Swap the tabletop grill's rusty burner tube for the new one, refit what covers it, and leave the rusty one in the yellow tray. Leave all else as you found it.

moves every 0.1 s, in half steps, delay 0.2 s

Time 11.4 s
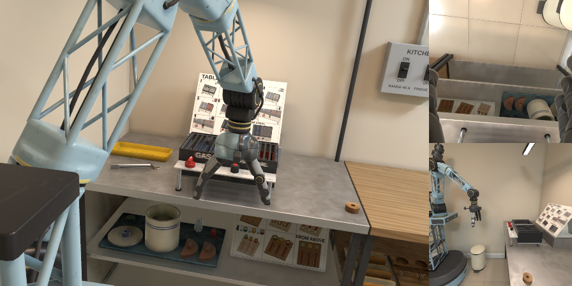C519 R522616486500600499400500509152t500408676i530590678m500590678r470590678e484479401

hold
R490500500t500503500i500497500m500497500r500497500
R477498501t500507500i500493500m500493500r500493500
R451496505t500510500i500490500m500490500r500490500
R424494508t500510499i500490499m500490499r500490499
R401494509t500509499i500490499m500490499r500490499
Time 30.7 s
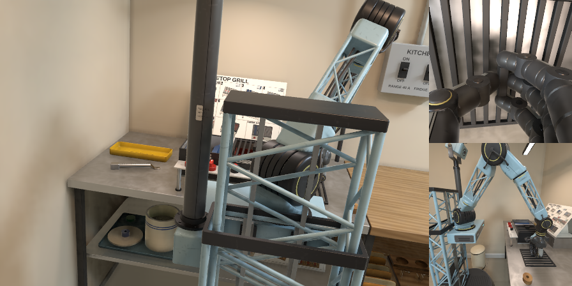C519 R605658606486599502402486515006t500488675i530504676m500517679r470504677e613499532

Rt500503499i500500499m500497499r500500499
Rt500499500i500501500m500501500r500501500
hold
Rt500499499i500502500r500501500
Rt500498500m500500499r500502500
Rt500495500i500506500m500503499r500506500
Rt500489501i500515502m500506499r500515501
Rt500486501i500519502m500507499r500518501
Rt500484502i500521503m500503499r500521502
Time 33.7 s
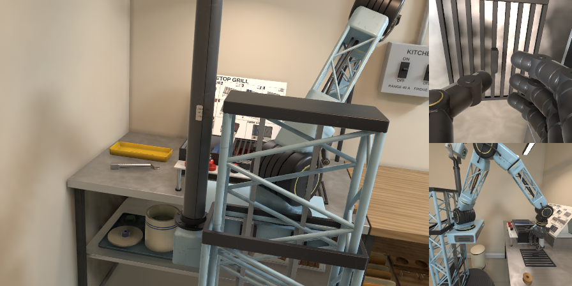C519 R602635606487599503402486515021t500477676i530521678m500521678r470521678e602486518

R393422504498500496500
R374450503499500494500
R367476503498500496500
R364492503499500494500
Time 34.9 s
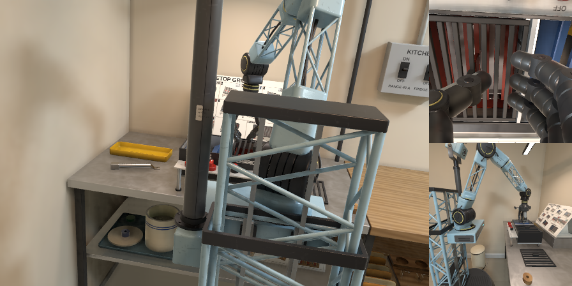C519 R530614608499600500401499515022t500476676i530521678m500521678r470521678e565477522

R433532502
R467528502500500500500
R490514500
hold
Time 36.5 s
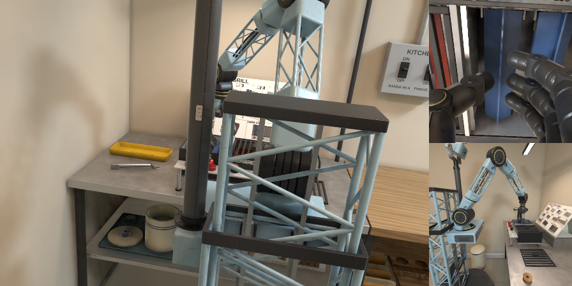C519 R513625616501600499401501515011t500482675i530516678m500517678r470517678e561486540

R501530503t500515494i500492497m500492497r500492497
R500526500t500499501i500501500m500501500r500500501
R500516500t500494503m500502501
R500508500500498500500t500491504i500505502m500503502r500504502
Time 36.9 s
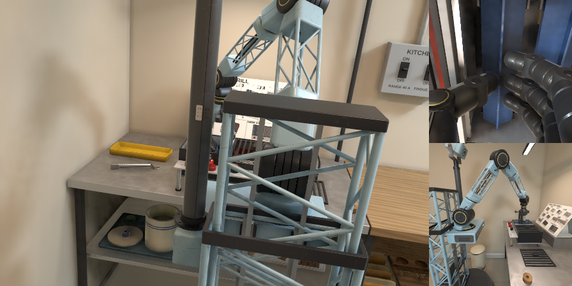C519 R513632618501600499401502515000t500491672i530510676m500512676r470512676e561489544

Rt500493503
Rt500497501
Rt500499500
hold
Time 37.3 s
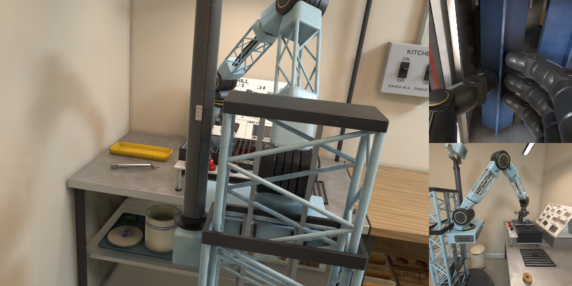C519 R513633618501600499401502514010t500482676i530515678m500515678r470515678e561489545

Rt500503500i500498500m500498500r500498500
Rt500505500i500495500m500495500r500494500
Rt500505500m500495500
Rt500505500i500495500m500494500r500494500
Rt500505500i500495500m500495500r500495500
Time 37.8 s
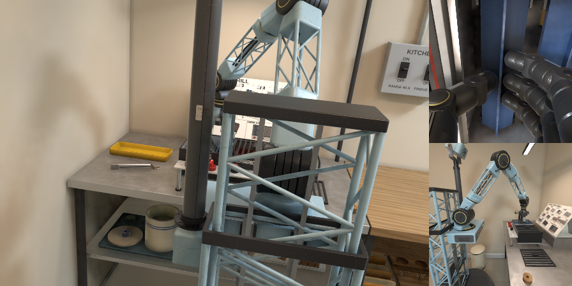C519 R513633618501600499401502514002t500486676i530511678m500511678r470511679e561489544

Rt500505498i500498499m500498499r500497499
Rt500513494i500494497m500494497r500493497
R500498500t500520488i500490494m500490494r500489494
R500494500t500521488i500489494m500489494r500488494
R500482500t500522489i500488495m500488495r500487494
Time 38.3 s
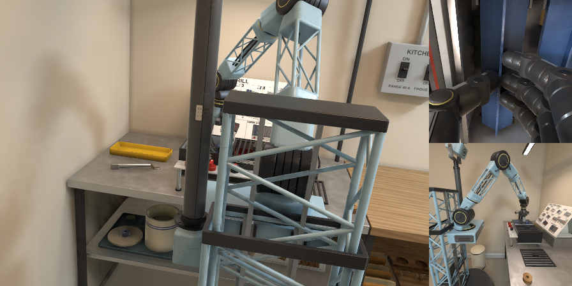C519 R513633618501600499401501514000t500488676i530510678m500510678r470509679e561489544

R501468498
R501438498
R501414498
R499416502
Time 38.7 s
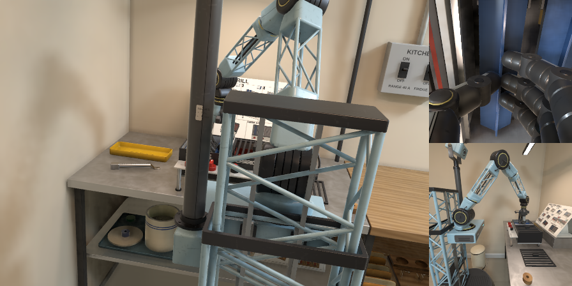C519 R513627618501600499401502514000t500489675i530510678m500509678r470509678e561487541

R500440500
R500470500500500500500
hold
hold
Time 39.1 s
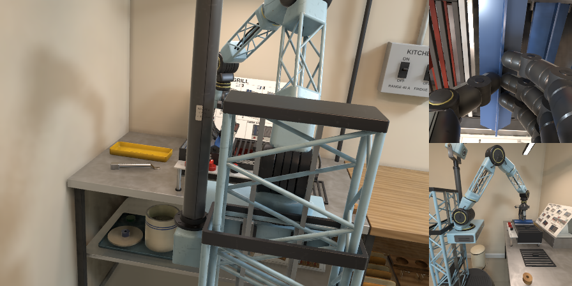C519 R513615618501600500401501514000t500489675i530510678m500509678r470509678e561482534

hold
hold
R503490499
R513482499
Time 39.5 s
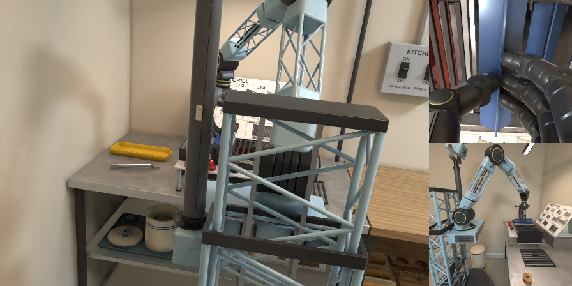C519 R513614618501600500401501514000t500489675i530510678m500509678r470509678e561482534

R543480494501500503500
R577484487501500506500
R611490484501500506500
R626494483500502507500
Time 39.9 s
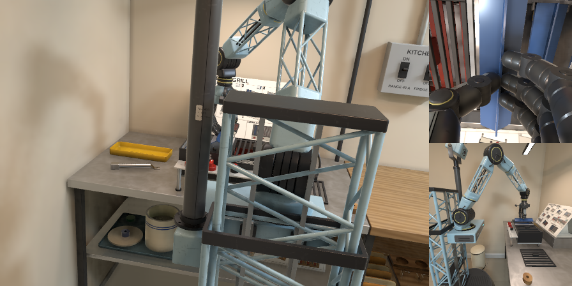C519 R521611617500600500401500514000t500489675i530510678m500509678r470509678e565480529

R635498481500502507500
R635500481502500508500
R622504482501500506500
R602510486501500506500
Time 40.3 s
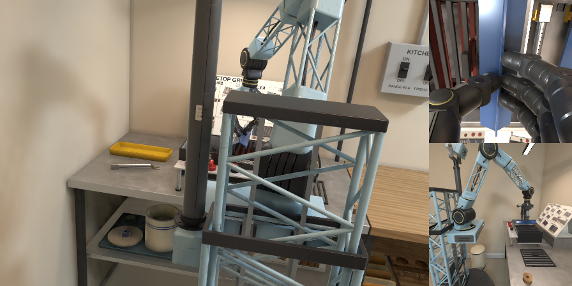C519 R546610613494600501401494515000t500489675i530510678m500509678r470509678e574477519

R567520491
R538528495
R511534498
R502534501e516512519
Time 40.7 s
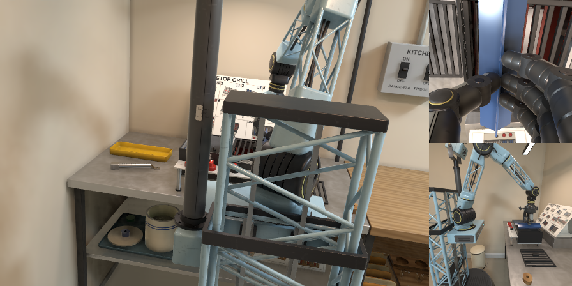C519 R561613611491600502402491515000t500489675i530510678m500509678r470509678e580477517

R500522500
hold
hold
hold
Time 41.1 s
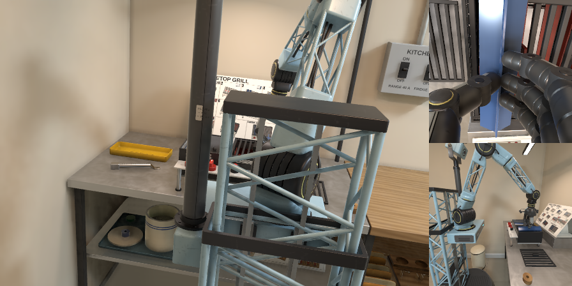C519 R562618611492600502401491515000t500489675i530510678m500509678r470509678e582479519

R500500500
hold
hold
hold
R500498500
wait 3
R500500500t500515493i500491497m500492497r500491497
Rt500504498i500497499m500497499r500497499
Rt500499500i500501500m500501500r500501500
hold
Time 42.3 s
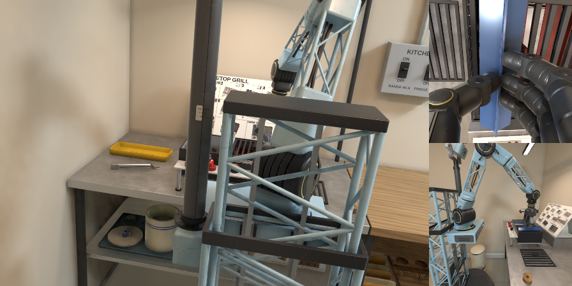C519 R562618611492600501401492515000t500487676i530511678m500510678r470510678e582479519

Ri500501500m500501500r500501500
Rt500499500i500501500m500501500r500501500
Rt500497500i500503500m500503500r500503500
Rt500496499i500504499m500504499r500504499
Ri500503499r500503499
Rt500498500m500502500r500503500
hold
Ri500500501
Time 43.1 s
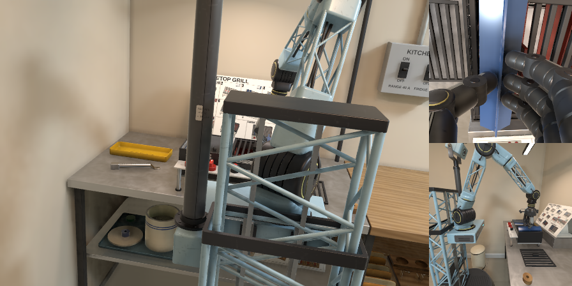C519 R562618611492600501401492515009t500483675i530515677m500515678r470515678e582479519

R500498500
R500488500
R498478499
R494476498
R484482499
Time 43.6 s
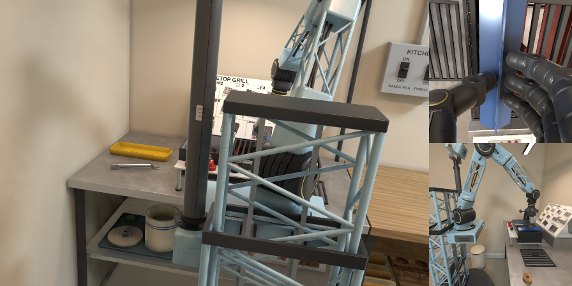C519 R562616611492600502401491515009t500483675i530515678m500515678r470515678e581478518

R456488501
R424494501
R392498501
R375500501
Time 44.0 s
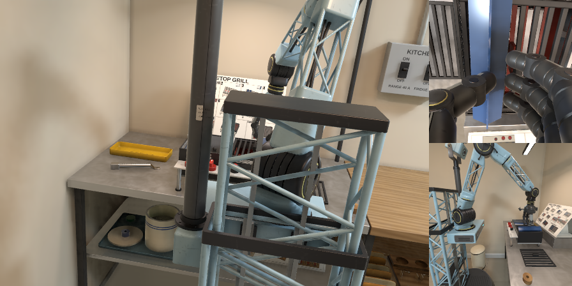C519 R553613611492600501401492515009t500483675i530515678m500515678r470515678e578477518

R365500502
R364498501
R364500501501500503500
R364500501
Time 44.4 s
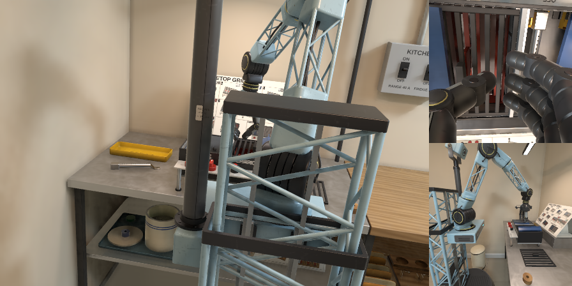C519 R524613611492600501401492515009t500483675i530515678m500515678r470515678e569478523

R368504501
R378508501
R405516500
R437522500
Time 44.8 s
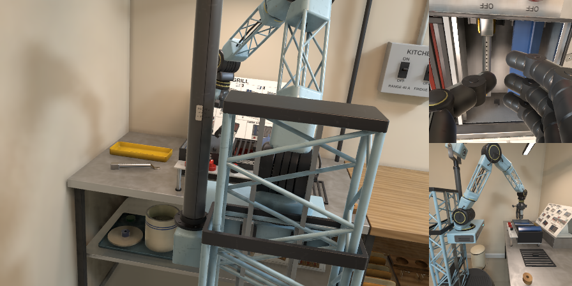C519 R499615611492600501401492515009t500483675i530515678m500515678r470515678e560481530

R470528501
R490528500
R501520498
hold
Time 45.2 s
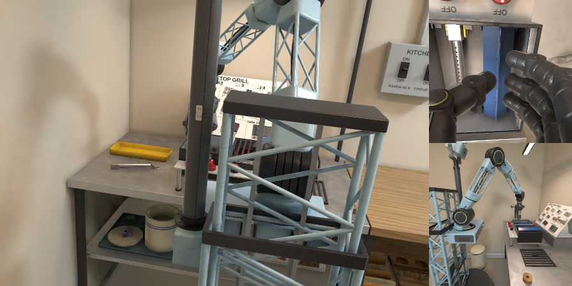C519 R493619612492600501401492515009t500483675i530515678m500515678r470515678e556484536

hold
hold
R501500503
R503504509
R504512519
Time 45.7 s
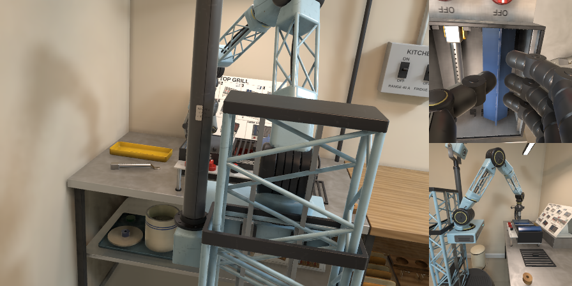C519 R493620612491600502401491515009t500483675i530515678m500515678r470515678e557484536

R507524536
R508536545
R507542539
R504544522500500500500
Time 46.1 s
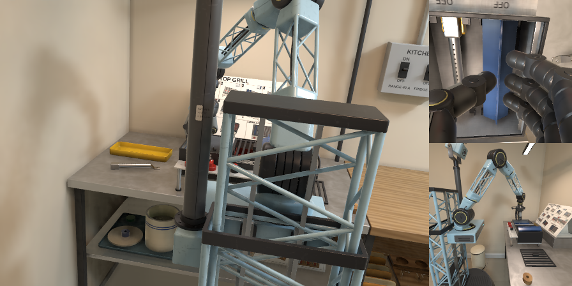C519 R494624617491600502401491515009t500483675i530515678m500515678r470515678e557488542

R502538508
R502530501
R501516498
hold
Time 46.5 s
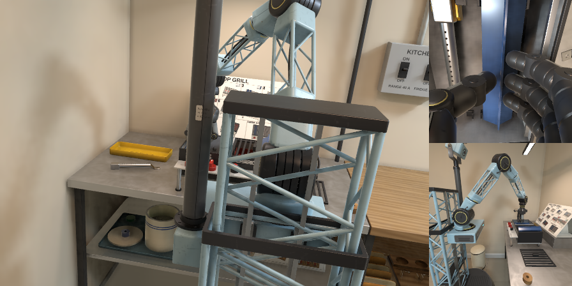C519 R495632621491600501401491515009t500483675i530515678m500515678r470515678e556492548

hold
R500500500
hold
Ri500498499m500499500r500499500
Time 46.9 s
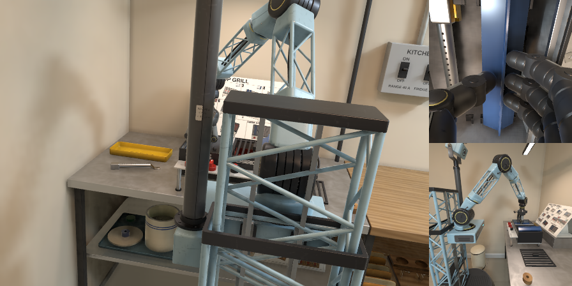C519 R495633621491600501401491515009t500483675i530515678m500515678r470515678e556492548

Rt500504500i500494499m500496500r500496500
Ri500494500m500495500r500495500
Rt500504500i500495500m500495500r500495500
Rt500504500i500501500m500495500r500495500
Rt500504501m500500499r500500499
Rt500504500m500501499r500501499
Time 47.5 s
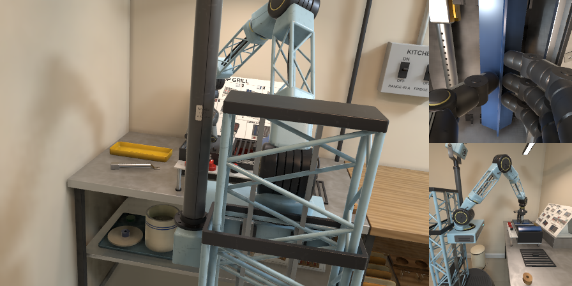C519 R494633621491600501401491515001t500487676i530511679m500511679r470511679e556492548

Rt500505497i500494498m500495498r500495498
Rt500512493i500489496m500489496r500489496
R500498500t500519489i500485494m500484494r500484494
R500496500i500488496m500486495r500487495
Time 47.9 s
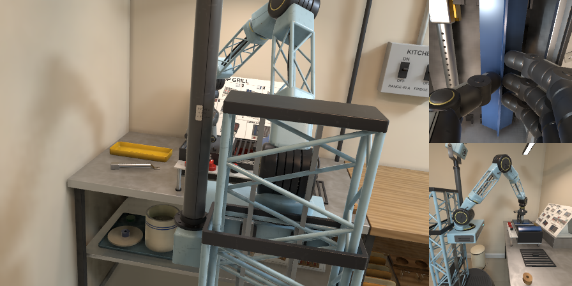C519 R494633621491600501401491515000t500489675i530512678m500512678r470512678e556492548

R503486499i500489496m500488495
R503470499
R503442499
R500418500e512474462
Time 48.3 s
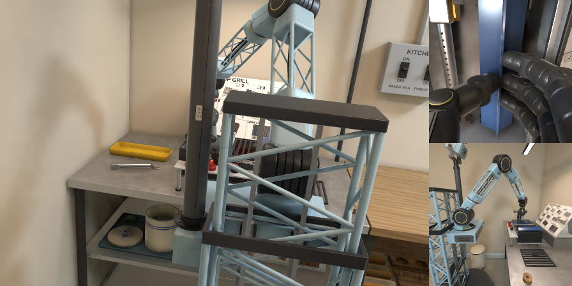C519 R495631621491600501401491515000t500489675i530510678m500509678r470509678e557491547

R500416500
R498434499
R500462500
hold
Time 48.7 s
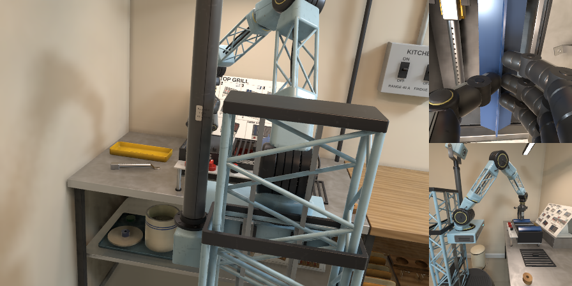C519 R495616621491600502402491515000t500489675i530510678m500509678r470509678e558486540

hold
hold
R517496497
R538494495
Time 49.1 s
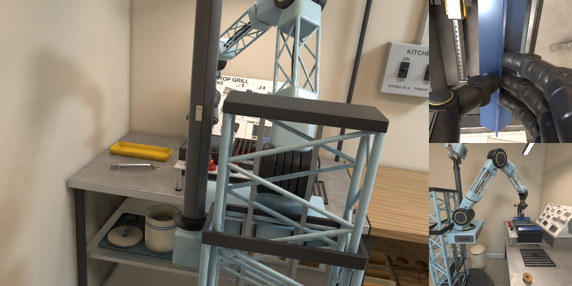C519 R495614621491600501402491515000t500489675i530510678m500509678r470509678e558486539

R574494491
R604496487
R627498481
R633498480
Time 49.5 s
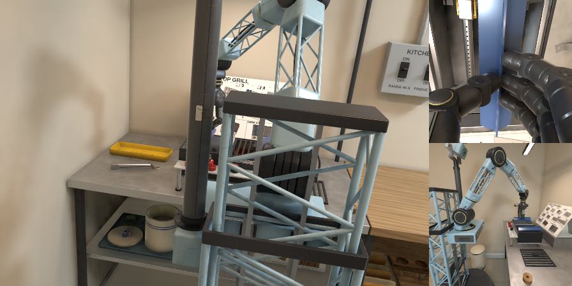C519 R507614619491600501401491515000t500489675i530510678m500509678r470509678e564483534

R628500479
R613504484
R581508488
R545512495
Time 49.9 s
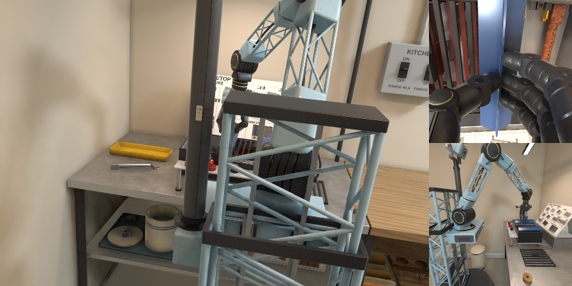C519 R530614615491600502402491515000t500489675i530510678m500509678r470509678e572479525

R517522497
R506528499
R501520498
hold
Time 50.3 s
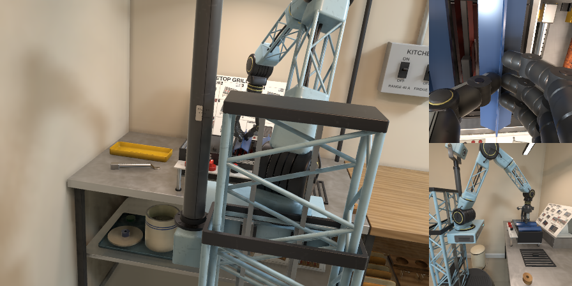C519 R539618614491600501402491515000t500489675i530510678m500509678r470509678e575480525

hold
hold
R500502500t500515492i500491496m500491496r500492497
R500500500t500505498i500497499m500497499r500497499
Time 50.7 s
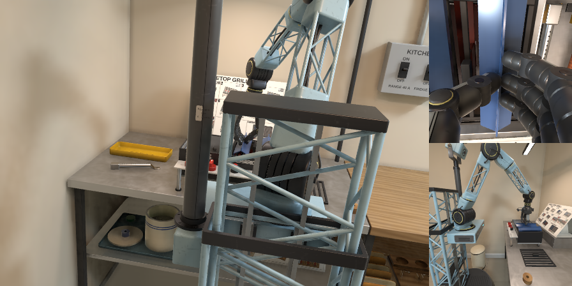C519 R539619614491600501402491515000t500489675i530510678m500509678r470509678e575480526

Rt500499500i500501500m500501500r500501500
hold
Ri500501500m500501500r500501500
Rt500499500i500501500m500501500r500501500
Rt500497500i500503500m500503500r500503500
Rt500492500i500507500m500507500r500507500
Rt500489500i500510500m500510500r500510500
Rm500509500r500509500
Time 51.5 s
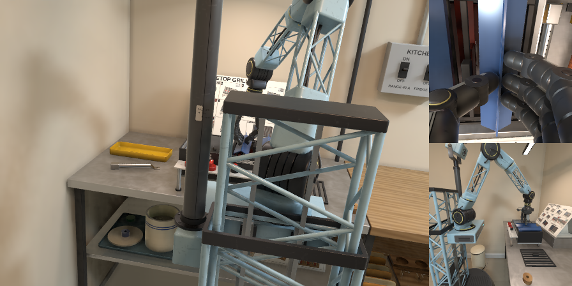C519 R539619614491600501402491515006t500484675i530514678m500514678r470514678e575480526

R500500500
hold
Ri500501500
hold
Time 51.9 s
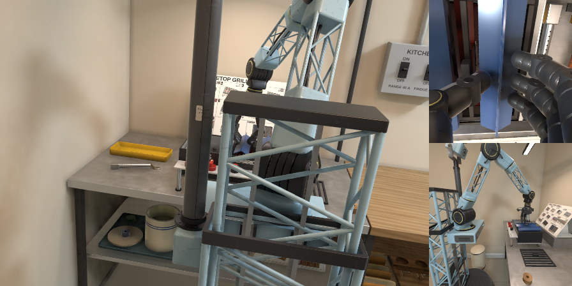C519 R539619614491600501402491515024t500475675i530522678m500523678r470522678e575480526

R500498500
R500488500
R500476500
R493470500
R481474496501500503500
R453482494500500510500
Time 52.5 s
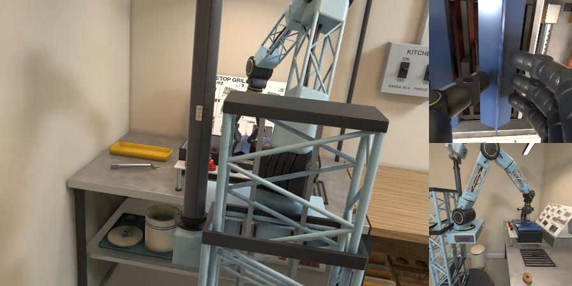C519 R538616614491600501402491515024t500475675i530522678m500523678r470523678e574479524

R426490490503500517500
R402494491504500522500
R389498489505500525500
R384500488503500527500
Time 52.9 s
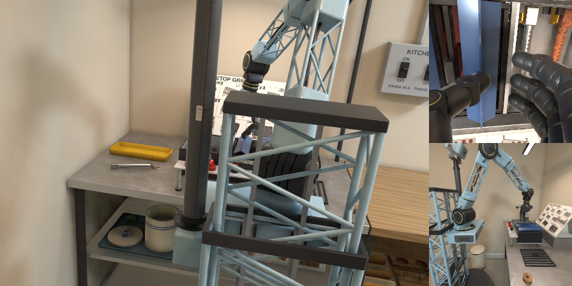C519 R528613613484599503402484515024t500475675i530522678m500523678r470523678e573478523

R387506488503500527500
R403510489503500524500
R425516492502500518500
R457528495502500511500
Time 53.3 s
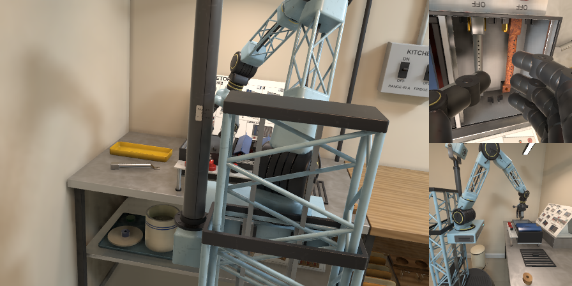C519 R505613611468595505407467514024t500475675i530522678m500523678r470523678e574480526

R482540497501500506500
R496542499
R500536500
R502522501
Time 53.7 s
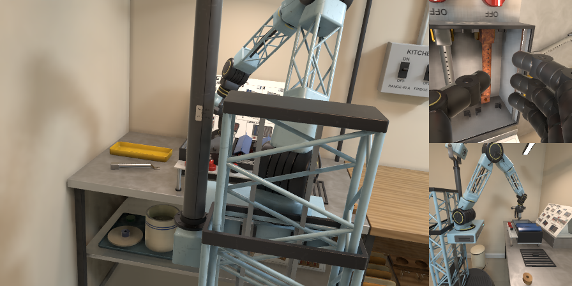C519 R497619610462592506409462514024t500475675i530522678m500523678r470523678e575484532

hold
hold
hold
hold
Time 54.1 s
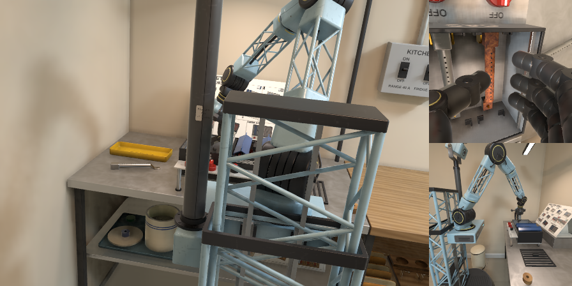C519 R497623610462592506409461514024t500475675i530522678m500523678r470523678e575485534

R499512512
R500528524
R502556540
R503574546
R496580534
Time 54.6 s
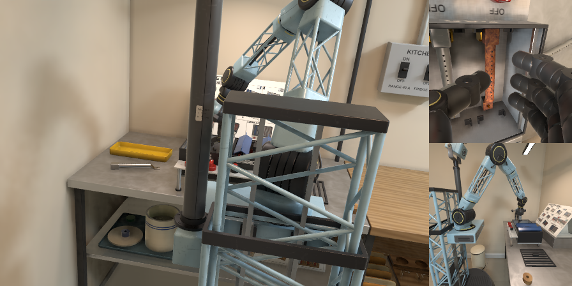C519 R497628614462592506409461514024t500475675i530522678m500523678r470523678e576489540

R493572517
R491554503
R489538502
R492520502
